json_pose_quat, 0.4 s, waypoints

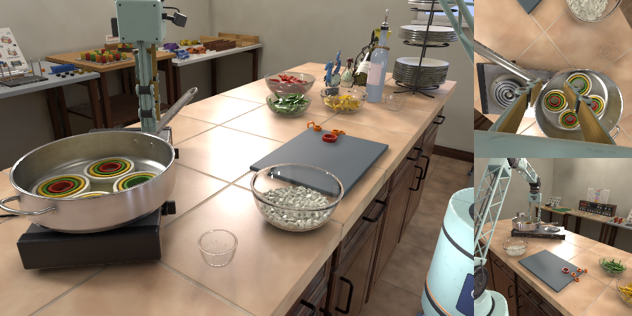R 477 -728 221, 2 -1 -100, 75 66 1, 62. Base. Camera 1004 -106 493, -73 -53 -43, -59 81 0
{"arm": {"position": [0.477, -0.728, 0.221], "rotation": [0.009, 0.414, 0.910, -0.001], "gripper": 0.062}, "base": [0.000, 0.000, 0.000]}

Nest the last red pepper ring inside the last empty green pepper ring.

{"arm": {"position": [0.331, -0.680, 0.206], "rotation": [0.000, 0.414, 0.910, -0.001]}}
